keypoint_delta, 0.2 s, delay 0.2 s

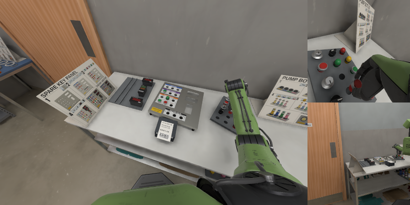R 520 542 400, 0 100 0, 99 0 -16, 22, tips 15 29 124, 23 66 125, 6 66 125, -10 42 57. Base. Camera 642, 0 76 65, 100 0 0

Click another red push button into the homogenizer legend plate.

R449469536506498493477500513t501510498i500496499m501495499r500501499
